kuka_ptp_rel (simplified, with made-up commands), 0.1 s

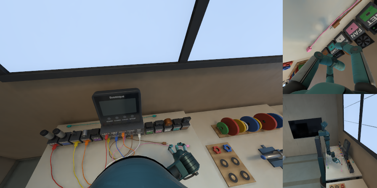R joints 71 -7 127 0 -108 -72, 267 -271 93, 70 -15 -70, 72 14 68, 37, tips 0 30 107, 22 13 153, -22 13 152. Torso joints 787. Base. Head -8 45. Camera 110 -12 805, 70 -10 -71, -14 -99 0

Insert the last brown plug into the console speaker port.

PTP_REL {A1 -2.53, A2 -0.76, A3 0.21, A4 -1.20, A5 -1.46, A6 1.95}
GRIP(37.3)
